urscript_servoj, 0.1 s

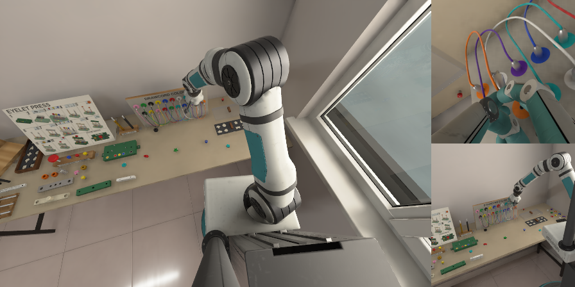R joints -26 29 102 -18 23 30, 654 256 199, 44 8 -89, 88 17 45, 41, tips 0 28 100, 2 -1 141, 17 23 147, -16 23 147, -8 1 144. Torso joints 709. Base. Camera 8 183 837, 48 -4 -88, -8 -100 0
servoj([-0.4538, 0.5127, 1.7848, -0.3176, 0.4080, 0.5285])
rq_move(189)
set_thumb([0.000, 0.028, 0.100])
set_index([0.002, -0.001, 0.141])
set_middle([0.017, 0.023, 0.147])
set_ring([-0.016, 0.023, 0.147])
set_little([-0.008, 0.001, 0.144])
set_torso([0.709])
set_base([0.000, 0.000, 0.0000])

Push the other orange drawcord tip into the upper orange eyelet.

set_thumb([0.000, 0.028, 0.101])
set_index([-0.011, 0.001, 0.130])
set_ring([-0.016, 0.023, 0.146])
set_little([0.008, 0.002, 0.134])
set_base([0.000, 0.000, -0.0001])
